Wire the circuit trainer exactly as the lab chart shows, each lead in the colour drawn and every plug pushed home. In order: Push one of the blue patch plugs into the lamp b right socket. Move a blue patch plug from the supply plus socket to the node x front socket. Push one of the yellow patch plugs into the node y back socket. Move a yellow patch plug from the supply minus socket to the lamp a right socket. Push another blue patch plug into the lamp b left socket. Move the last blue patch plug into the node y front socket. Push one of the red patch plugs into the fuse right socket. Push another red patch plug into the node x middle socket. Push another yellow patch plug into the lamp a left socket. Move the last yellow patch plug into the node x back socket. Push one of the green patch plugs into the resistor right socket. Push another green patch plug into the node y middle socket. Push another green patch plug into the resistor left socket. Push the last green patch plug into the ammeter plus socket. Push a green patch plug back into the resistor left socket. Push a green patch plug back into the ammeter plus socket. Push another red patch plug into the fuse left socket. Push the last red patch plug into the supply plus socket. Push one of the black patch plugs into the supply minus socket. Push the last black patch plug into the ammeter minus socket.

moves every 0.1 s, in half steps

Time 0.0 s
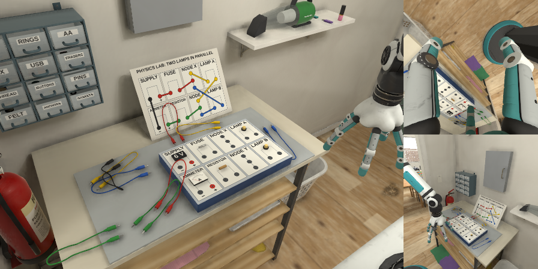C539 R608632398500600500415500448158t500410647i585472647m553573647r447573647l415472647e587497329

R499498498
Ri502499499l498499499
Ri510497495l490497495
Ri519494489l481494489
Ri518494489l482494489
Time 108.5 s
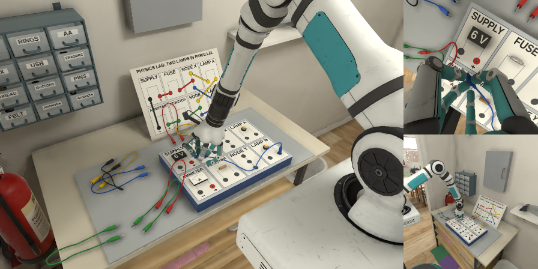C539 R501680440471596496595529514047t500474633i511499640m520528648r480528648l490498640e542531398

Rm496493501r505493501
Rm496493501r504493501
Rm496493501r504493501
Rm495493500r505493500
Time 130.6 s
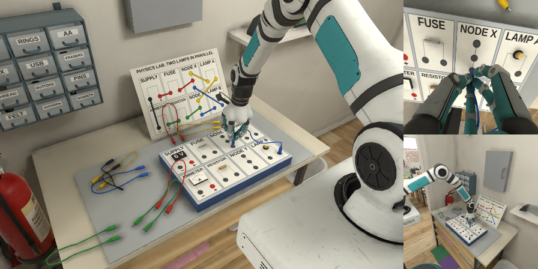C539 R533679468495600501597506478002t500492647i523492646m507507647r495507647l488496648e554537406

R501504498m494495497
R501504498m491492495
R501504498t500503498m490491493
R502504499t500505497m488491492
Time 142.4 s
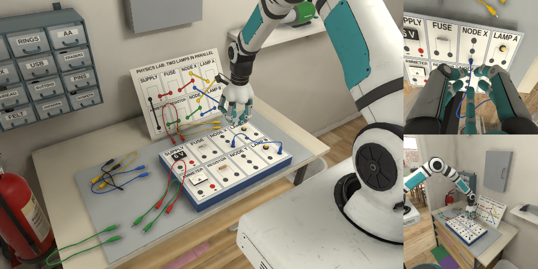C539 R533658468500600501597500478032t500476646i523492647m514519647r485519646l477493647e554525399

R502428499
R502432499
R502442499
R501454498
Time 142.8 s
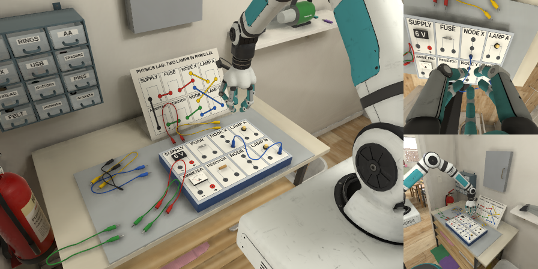C539 R533645468500600501597500478032t500476646i523492647m514519647r485519646l477493647e556517393

R501474498
R501490498
hold
hold
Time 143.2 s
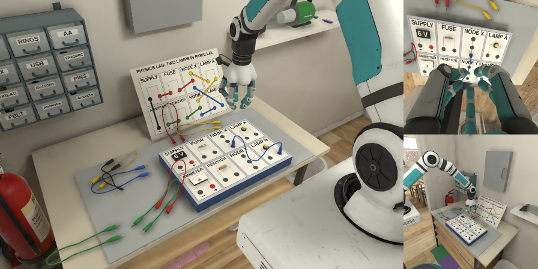C539 R533643468500600500597500478032t500476646i523492647m514519647r485519646l477493647e557516392

R502498499
R501498502t500500497i538488506m501501490r500501490l463488506
R498498509t500498488i585473487m501502486r499502487l415472487
R494498516t500497488r499502488l421474485
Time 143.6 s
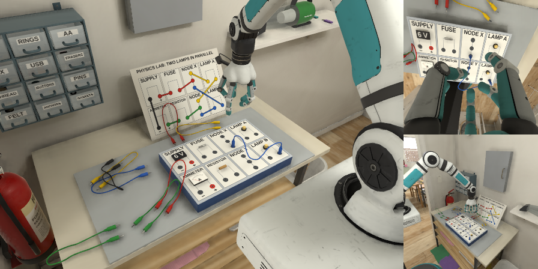C539 R532642469500600500597500478031t500476639i575476651m514519636r486519636l425476651e556516392

R493498519i553483479
R493500519i518494488l480494487
R493500521t500500499l489497491
R495498518i504499497l493498494
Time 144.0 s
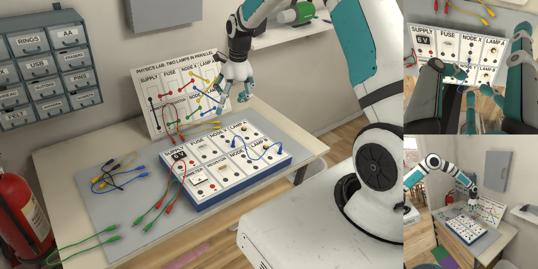C539 R530643474500600500597500478036t500474634i607465634m515521633r485521633l390465632e555520395

R496498509t500500499i504499496
hold
Ri504499496
Ri502499498
Ri505498495l498499498
Ri493502505l508502507
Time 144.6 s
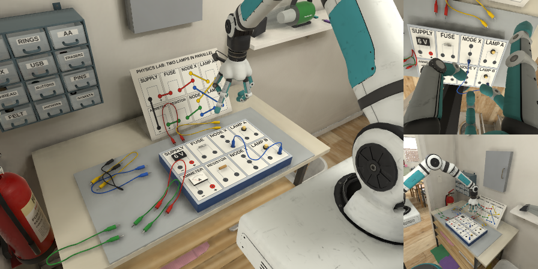C539 R530643475500600500597500478036t500474633i607465634m515521633r485521633l387464629e555521395

Ri494502505l516505512
Ri484505511l516505512
Ri483506510l517506511
Ri482506509l517506509
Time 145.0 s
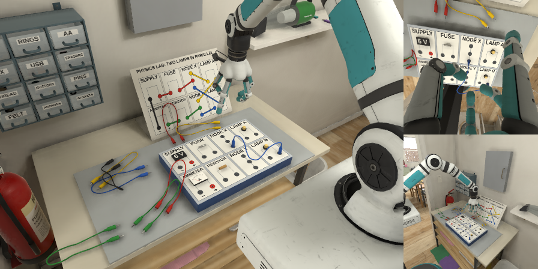C539 R530643475500600500597500478036t500474633i593470644m515521633r485521633l403468641e555521395

Ri482506508l518506508
Ri481506507l518506507
Ri481506505l519506506
Rl519506504
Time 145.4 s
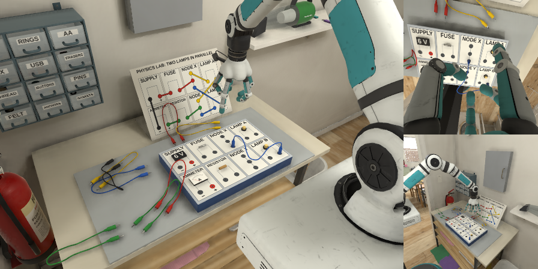C539 R530643475500600500597500478036t500474633i571477654m515521633r485521633l424475650e555521395

Rl519506503
Ri493502500l519506502
Ri493502500l518506501
Ri492502500l514504499
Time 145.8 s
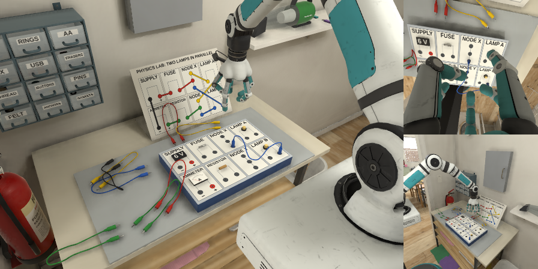C539 R530643475500600500597500478036t500474633i559481655m515521633r485521633l446483654e555521395

Ri492502500l510503499 B500499500
R497498497i493502499l507502498 B500498500
R494498493i494502499l506502498 B500496500
R492498492i495502499l505502498 B500494500
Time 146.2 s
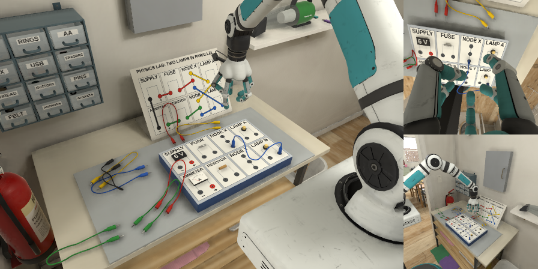C539 R530643475500600500597500478036t500474633i550483654m515521633r485521633l458486652e555520396

R491498490i494502498l505502497 B500493500
R489498489i494502498l505502497 B500491500
R484498488i495502498l505502497 B500490500
R484500486i494502498l505501497 B501489500
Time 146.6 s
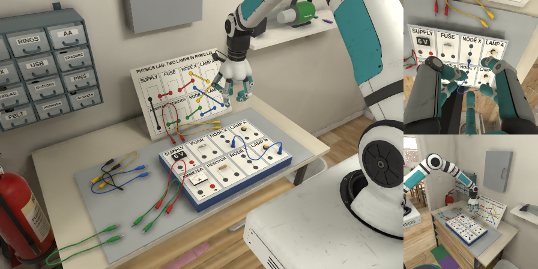C539 R530642475500600500597500478036t500474633i543486652m515521633r485521633l464489648e557520396

R482500486i494502498l503501498 B501488500
R479498485i495502497 B500486500
R479498483i495502497 B500485500
R478498481i495502497 B500485500
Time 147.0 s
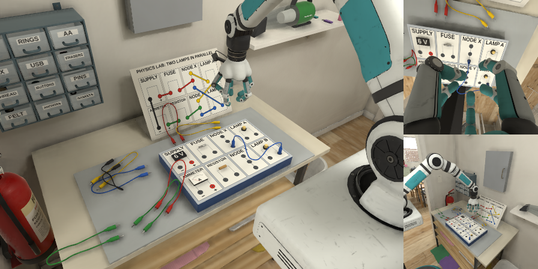C539 R530643475500600500597500478036t500474633i537488649m515521633r485521633l467489646e560519398

R476498482 B500485500
R474498480 B500484500
R472498481i499500499 B501483500
R474498482 B501483500
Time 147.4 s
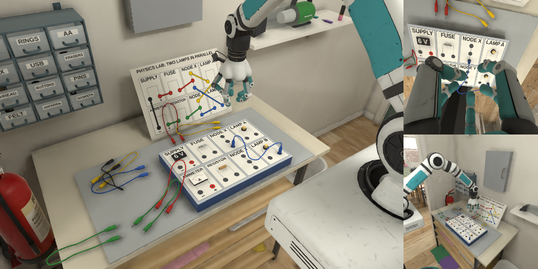C539 R530643475500600500597500478036t500474633i533489647m515521633r485521633l467489646e563518400

R474498482 B501483500
R474498480 B500483500
R474498480 B500484500
R476498480 B500484500
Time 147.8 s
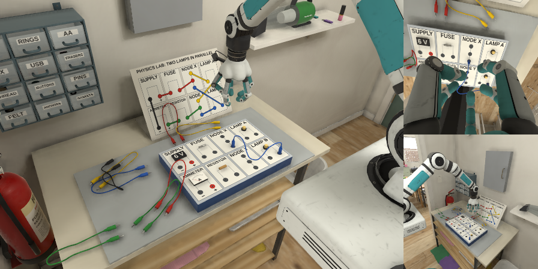C539 R530643475500600500597500478036t500474633i533489647m515521633r485521633l467489646e566518402

R476498482 B501485500
R479498483 B501485500
R479498485 B500486500
R481498484 B500487500
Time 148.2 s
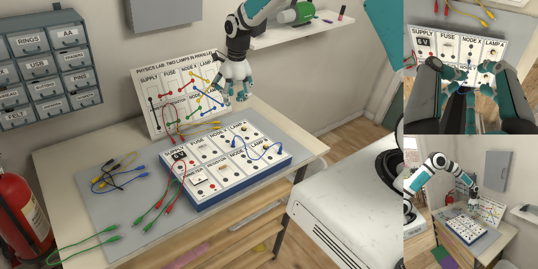C539 R530643475500600500597500478036t500474633i533489647m515521633r485521633l467489646e569517404

R483498484 B500489500
R484498488 B500490500
R487498489 B500491500
R489498491 B500492500
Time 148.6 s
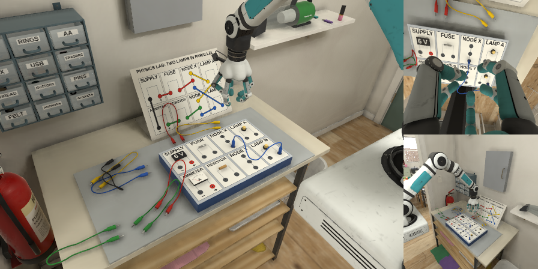C539 R530642475500600500597500478036t500474633i533489647m515521633r485521633l467489646e571517405

R492498492 B500493500
R494498493 B500495500
R497498497 B501497500
R499498498
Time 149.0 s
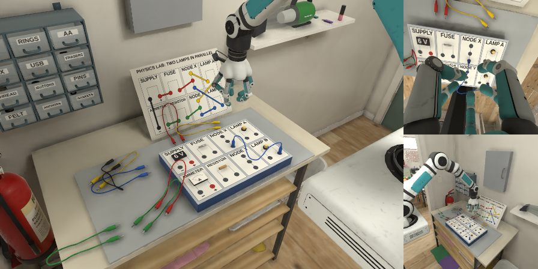C539 R530642475500600500597500478036t500474633i533489647m515521633r485521633l467489646e572517406

hold
R501498496 B500499500
R500498492 B501497500
R499498490 B502496500
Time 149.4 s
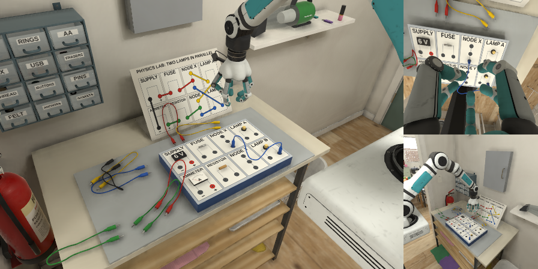C539 R529642474500600500597500478036t500474633i533489647m515521633r485521633l467489646e573517406

R499498490 B503495500
R496498487 B504493500
R494498485 B504492500
R493498483 B505491500
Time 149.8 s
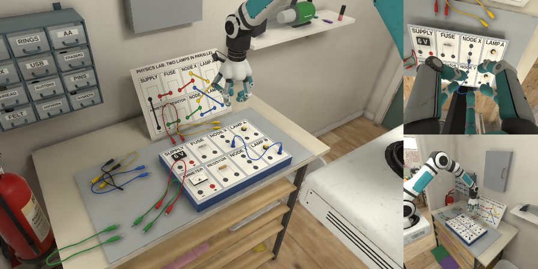C539 R530643475500600500597500478036t500474633i533489647m515521633r485521633l467489646e574516408

R492498479 B505491500
R490498478 B506490500
R489498476 B506489500
R489498476 B507488500
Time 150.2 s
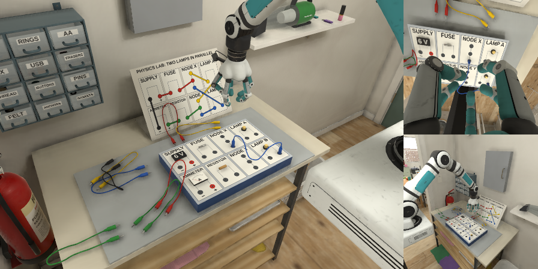C539 R529643474500600500597500478036t500474633i533489647m515521633r485521633l467489646e575515410

R491498474 B507487500
R488498472 B508486500
R488498470 B508486500
R486498471 B508486500
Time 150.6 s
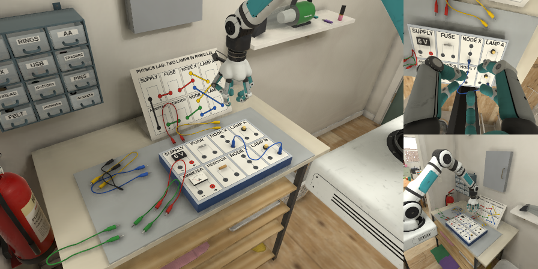C539 R530642475500600500597500478036t500474633i533489647m515521633r485521633l467489646e577513413

R486498471 B508485500
R488498470 B508485500
R488498470 B509485500
R487498468 B509485500
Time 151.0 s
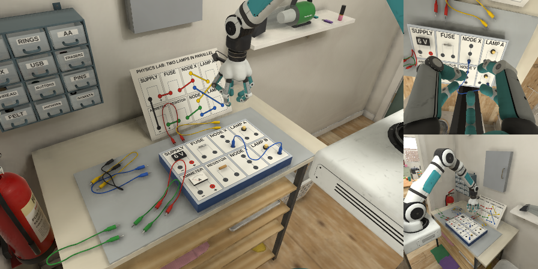C539 R530643475500600500597500478036t500474633i533489647m515521633r485521633l467489646e579512416

R485498469 B508485500
R486498471 B508486500
R488498472 B508486500
R488498472 B508487500
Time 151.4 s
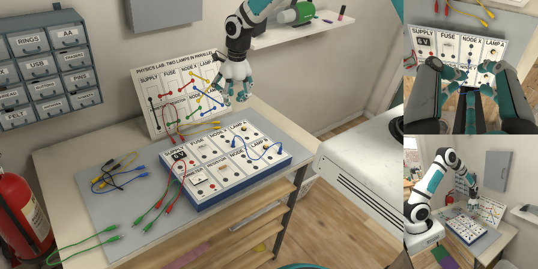C539 R530643475500600500597500478036t500474633i533489647m515521633r485521633l467489646e581511419

R489498474 B507487500
R489498474 B507488500
R491498475 B506488500
R492498479 B506489500
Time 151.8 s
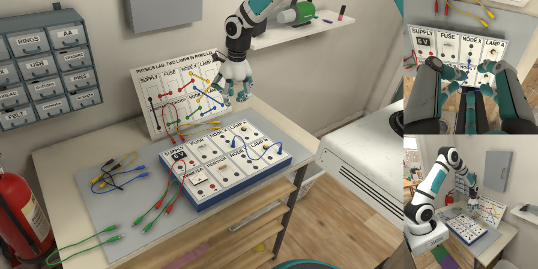C539 R530643475500600500597500478036t500474633i533489647m515521633r485521633l467489646e583510422

R492498479 B506490500
R493498481 B505491500
R494498485 B504492500
R496498487 B504494500
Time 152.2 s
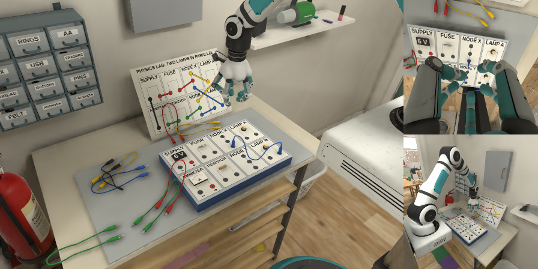C539 R530643475500600500597500478036t500474633i533489647m515521633r485521633l467489646e584509424

R497498488 B503495500
R497498490 B502496500
R500498494 B502497500
hold
